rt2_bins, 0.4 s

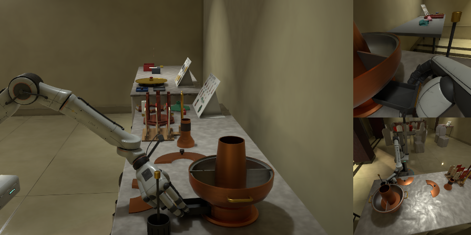R 878 -17 42, 61 11 -79, 19 -98 1, 64, tips 21 22 177, 33 107 178, 9 107 178, -14 61 79, -31 59 72. Base. Camera 930 -1159 688, -5 96 -27, 100 5 -1

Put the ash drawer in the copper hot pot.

0 131 126 128 128 128 128 163 128 128 128 128 128 128 128 128 128 128 128 128 128 128 128 128 128 128
